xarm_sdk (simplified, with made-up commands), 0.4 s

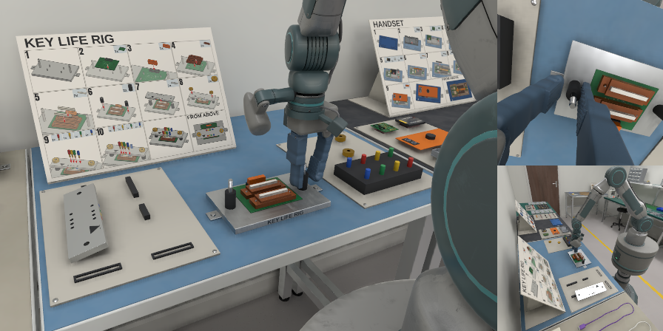R 543 15 30, -1 0 -100, -36 93 0, 26. Base. Camera -105 198 396, 88 -11 -45, -12 -99 2
arm.set_servo_cartesian([542.8, 15.2, 29.7, 179.8, -0.5, -158.9])
arm.set_gripper_position(244)
base.move(0.0, 0.0, 0.0)

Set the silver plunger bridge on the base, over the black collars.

arm.set_servo_cartesian([541.8, 19.7, 74.4, 179.8, -0.4, -158.9])
base.move(0.0, -0.1, 0.0)
